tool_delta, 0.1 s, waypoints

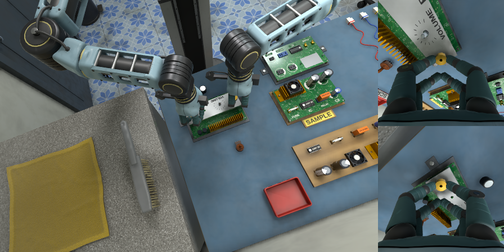R -68 606 250, 8 100 -1, 22 -1 97, 15, tips 18 -15 130, 19 16 131, -19 5 127, -19 -7 127. L 72 607 300, 8 100 -2, 22 0 98, 15, tips 19 15 130, 19 -16 131, -19 -6 127, -19 6 127. Base. Camera 660, -14 93 33, 99 14 0

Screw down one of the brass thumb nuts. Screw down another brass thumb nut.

R504491500505499564486t500510496i500484494m500494497r500506497 L502491500505500564486t500489496i500515493m500504498r500496497 B500500500
